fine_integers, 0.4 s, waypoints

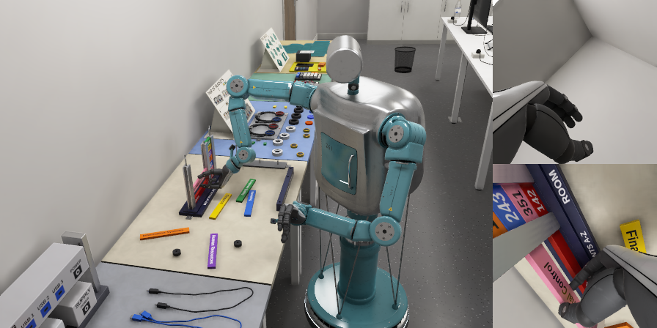R 530 -400 89, 91 -41 -1, -1 1 -100, 13, tips 14 27 124, 15 65 126, 7 45 63. L 542 236 221, 70 70 -17, -13 -12 -98, 32, tips 14 -23 125, 21 -70 125, 4 -70 125. Base. Camera 1105 1110 1005, -41 -78 -47, -87 49 -6
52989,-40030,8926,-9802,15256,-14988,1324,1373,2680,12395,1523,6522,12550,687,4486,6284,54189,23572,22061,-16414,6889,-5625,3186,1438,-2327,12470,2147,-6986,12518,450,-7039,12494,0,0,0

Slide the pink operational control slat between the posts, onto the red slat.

53063,-40161,8837,-9917,15901,-14530,1723,1361,2387,12412,1499,6782,12561,686,4492,6280,54187,23560,22045,-16413,6889,-5624,3202,1450,-2316,12472,2144,-6992,12516,453,-7045,12490,3,-12,4
